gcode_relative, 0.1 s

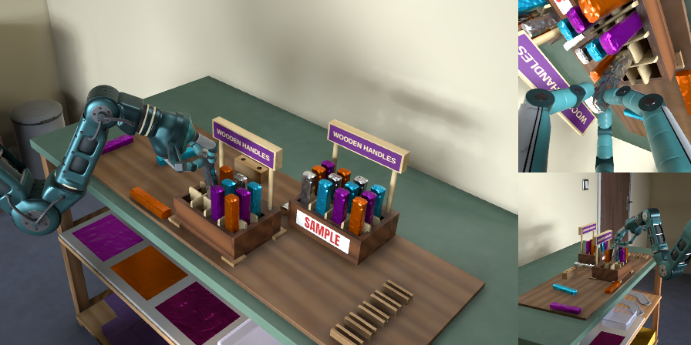R 596 -1 210, 55 31 -78, -76 57 -32, 19, tips 0 -23 152, 7 4 150, -20 11 152. Base. Camera 436 -1001 834, 23 80 -55, 96 -26 2

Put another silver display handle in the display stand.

G91 G1 X1.7 Y1.3 Z-1.3 A-0.4 B0.9 C0.1 S3.6
